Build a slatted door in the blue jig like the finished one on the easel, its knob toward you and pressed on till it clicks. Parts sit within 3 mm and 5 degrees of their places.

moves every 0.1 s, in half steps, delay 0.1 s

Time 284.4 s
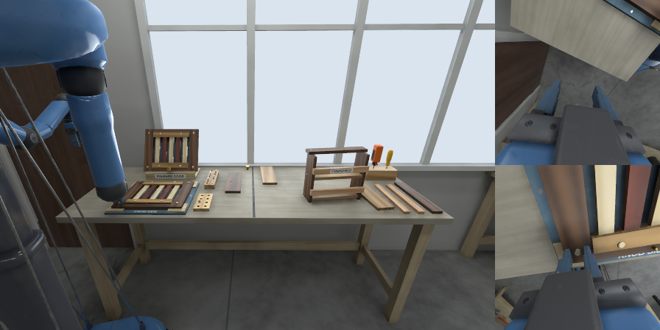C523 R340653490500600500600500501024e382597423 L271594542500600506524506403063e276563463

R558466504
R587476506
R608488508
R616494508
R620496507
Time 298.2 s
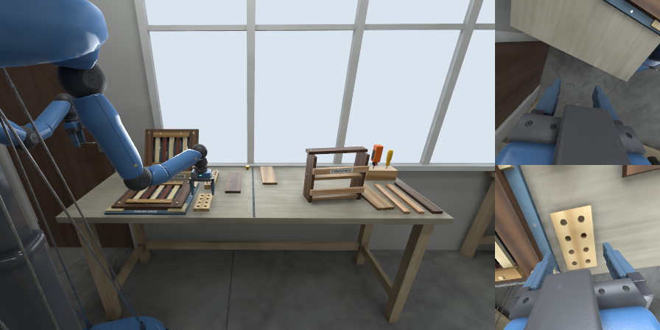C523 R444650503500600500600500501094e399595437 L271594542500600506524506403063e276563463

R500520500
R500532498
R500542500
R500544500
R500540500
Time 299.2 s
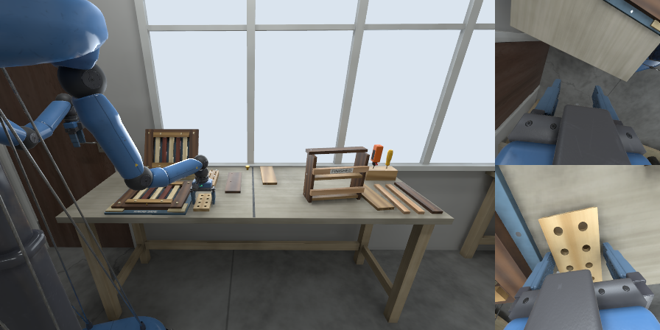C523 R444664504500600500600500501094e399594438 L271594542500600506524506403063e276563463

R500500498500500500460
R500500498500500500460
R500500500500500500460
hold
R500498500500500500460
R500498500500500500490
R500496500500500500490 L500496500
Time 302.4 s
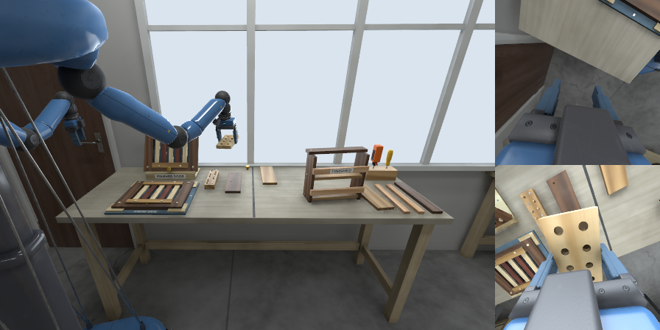C523 R475591538508599510597495477079e427565474 L272591542499599511524511404063e277564462

B496487504
B495484505
L506498499500500500500 B494480506
B493475507
B491471509
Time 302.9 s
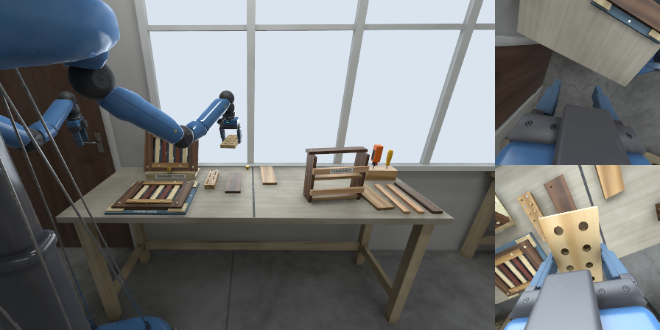C523 R481591540507599510597495478079e433565475 L278592541499599511526511404063e283564461

B490469510
B490466511
B489462511
B488459512
B488457513
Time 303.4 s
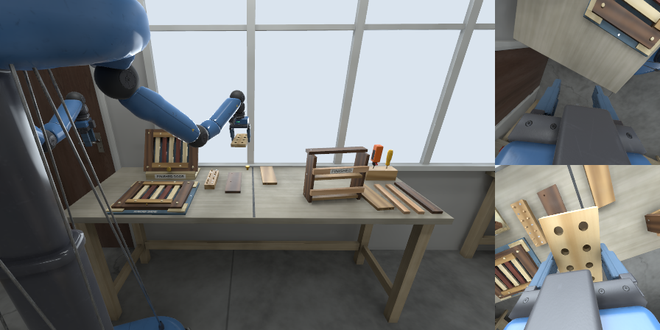C523 R494590545507599511598495482079e449565477 L291592537499599511530511405063e299564458

B487456514
B487454514
B486453514
B486452515
B486451515
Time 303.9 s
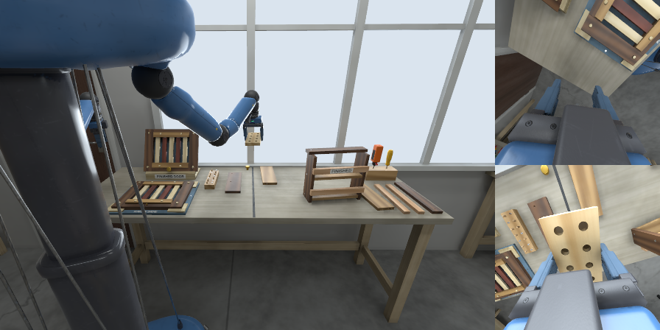C523 R512591553506599511599495487079e470565482 L310592534498599511535511407063e321564455

B486451515
B486451515
B486452515
B486453514
B487456513
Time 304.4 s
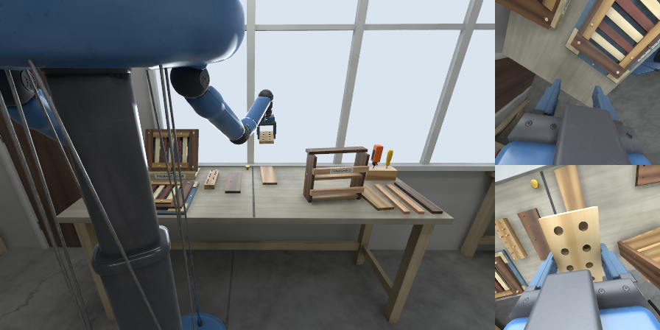C523 R530591562506599511600495493079e492565489 L329592531497599511540511409063e345564453

B488458513
B488460513
B489462512
B490465511
B491468509
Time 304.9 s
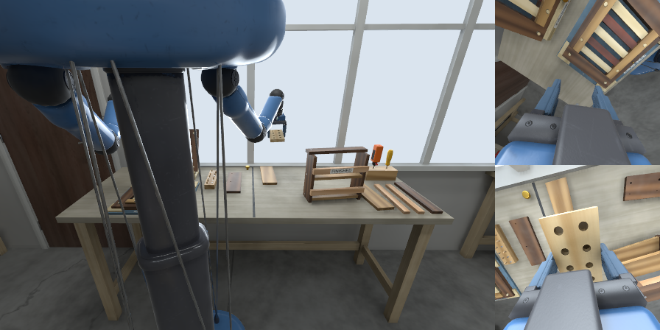C523 R545591570505599512600495498079e510565496 L345591530497599510544511411063e365564453

B491471508
B493476507
B494480507
B495484505
B496488504
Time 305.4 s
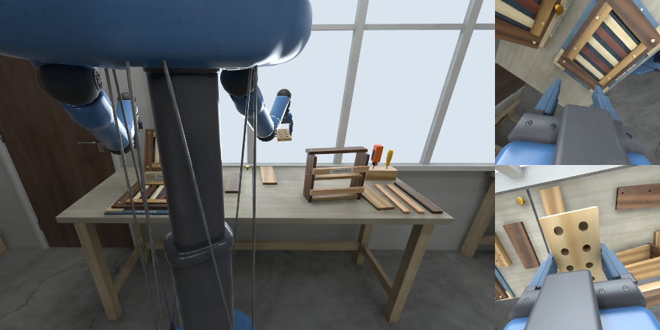C523 R554591575504599512600495501079e522565500 L355591530496599510547511412063e379564453

B498492503
hold
hold
hold
hold
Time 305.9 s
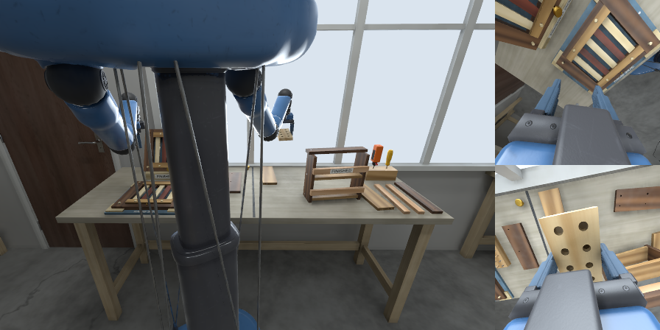C523 R556591577505599512600495502079e525565502 L358592530496599510548511413063e382564453

hold
hold
hold
L500500500
R500506500e500508500 L500508500e500508500
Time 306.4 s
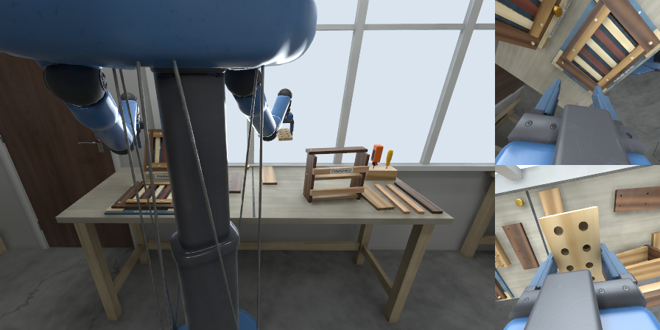C523 R555591576505599512600495502079e525565502 L357592529496599510548511413063e382564453

R498516498e500518500 L500518498e500518500
R498526498e500528500 L500528498e500530500
R500534500e500536500 L500534500e500536500
R500544500e500542500 L500544500e500542500
R500552500e500546498 L500552500e502546498
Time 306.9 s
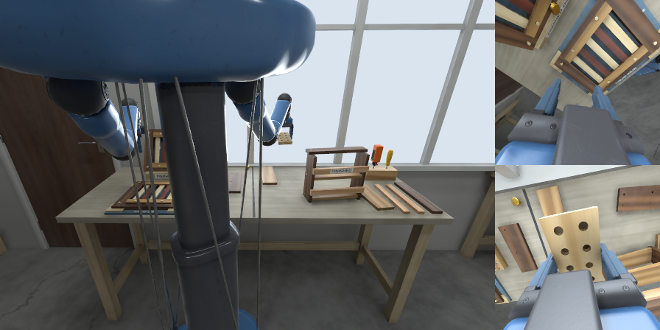C523 R555598576505599512600495502079e525571502 L357599529497599510548511413063e382570453

R500550500e500546498 L500550498e500546498
R500542498e500542500 L500542498e500542500
R500536498e500540500 L500538500e500540500
R500536498e500540502 L500536500e500540502
R500540500e500542500 L500542498e500542500
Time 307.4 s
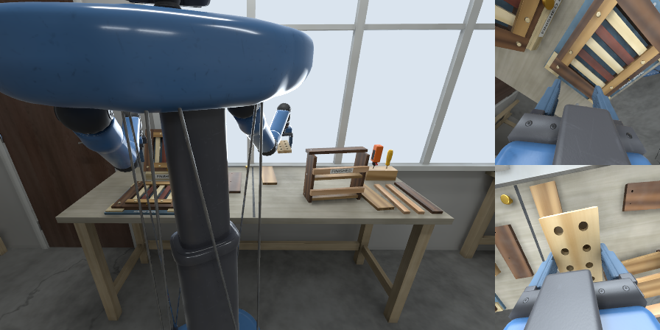C523 R555611576505599512600495502079e525583501 L357612529497599510548511413063e382582453

R500540500e500540500 L500540498e500542500
R500540500e500540500 L500540500e500540500
R500538498e500540500 L500538500e500540502
R500538498e500540500 L500540500e500540500
R500536500e500538500 L500536498e500540500
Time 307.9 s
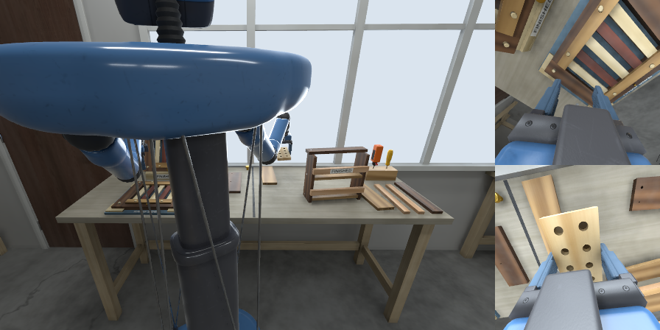C523 R555622576505599512600495502079e525594501 L357623529496599510548511413063e382593453

R500536500e500538500 L500538498e500540500
R500538500e500540500 L500540500e500540500
R500538498e500540500 L500540500e500540500
R500538498e500540500 L500538500e500540500
R502538500e500540500 L500538498e500540500
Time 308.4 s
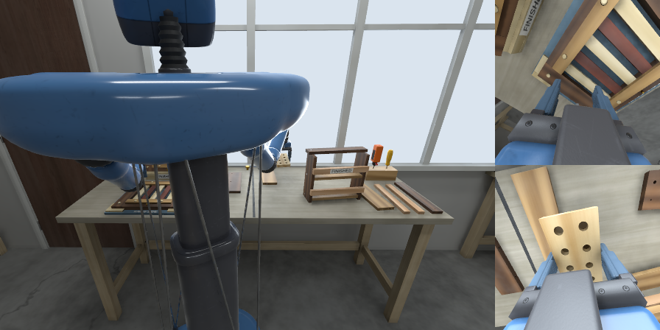C523 R555633576505599512600495502079e525605501 L357634529496599510548511413063e382604453

R502538500e500540500 L500538498e500540500
R500536500e500540500 L500538500e500540500
R500534498e500540502 L500536500e500540502
R500528498e501538504 L500528500e498538502
R500518500e501528504 L500518498e498528502
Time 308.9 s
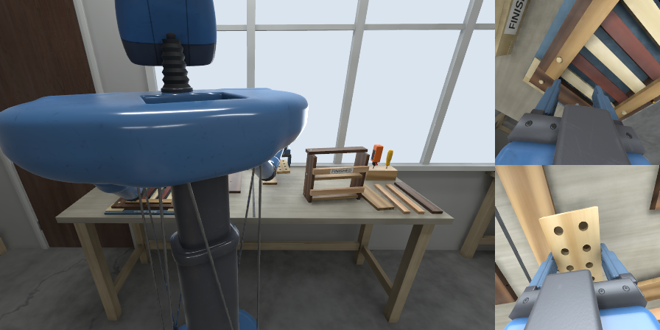C523 R555644576505599512600495502079e525616501 L357645529496599510548511413063e382616453

R500508500 L500508498
hold
hold
hold
L500502500
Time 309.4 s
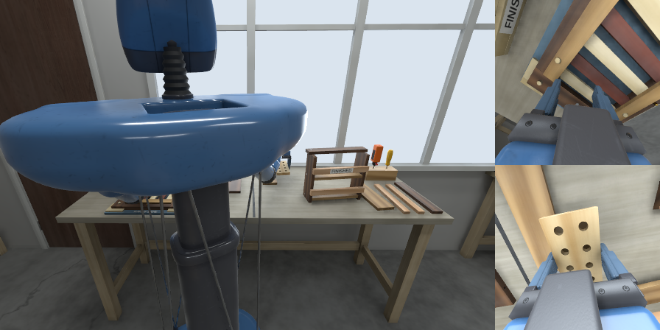C523 R555645576505599512600495502079e525620502 L357646529496599510548511413063e382619453

hold
R510500498
R523500495
R548498488495500503500
R572500481489500504500
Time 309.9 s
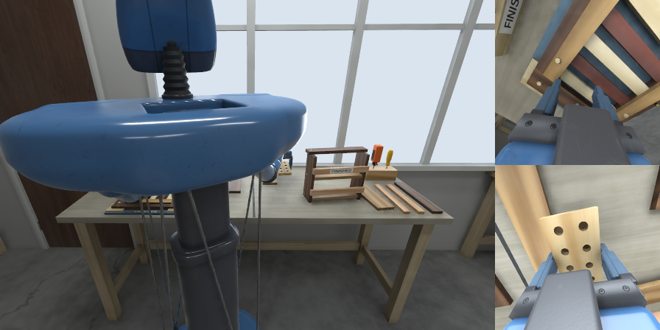C523 R559646576504599511600495502079e526619502 L357646529497599510548511413063e382619453

R586500480489500504500
R586502480489500504500
R570508483491500504500
R547514488494500501500
R523514493
